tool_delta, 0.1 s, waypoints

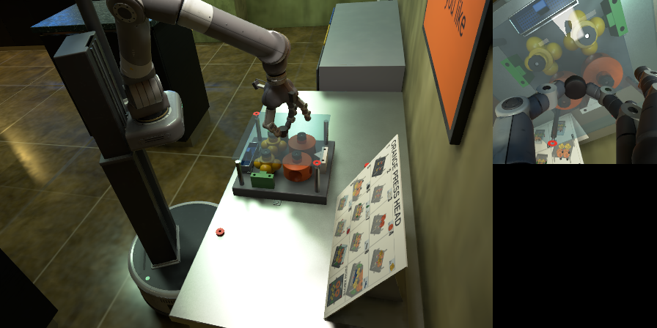R 29 667 985, 3 100 4, 72 -5 69, 27, tips 0 -26 175, 30 94 176, 0 25 177, -30 94 176. Base. Camera 863, -9 63 77, 99 14 0

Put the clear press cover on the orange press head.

R500500503500500500485t500526489i500500500m500462481r500500501 B500500501
